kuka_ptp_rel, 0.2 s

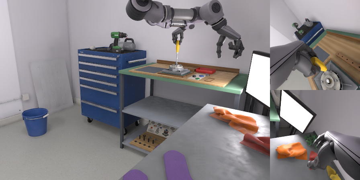R joints -21 28 114 11 -56 26, 380 -400 1120, 0 0 -100, 99 -17 0, 57, tips 15 11 124, 24 83 126, 5 83 125, -11 40 66, -27 37 60. L joints 16 11 72 -25 -104 114, 433 468 1110, 3 4 -100, 51 -86 -2, 20, tips 15 -26 124, 22 -62 126, 5 -60 124, -12 -43 55, -28 -40 51. Torso joints 795. Base. Camera -189 -1333 1243, 14 95 -29, 99 -14 1

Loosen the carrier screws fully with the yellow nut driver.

R: PTP_REL {A1 0.05, A2 -0.08, A3 -0.01, A4 -0.02, A5 -0.03, A6 -0.05}
R: GRIP(57.3)
L: PTP_REL {A1 -0.01, A2 0.15, A3 0.57, A4 0.06, A5 -0.47, A6 -0.28}
L: GRIP(5.3)
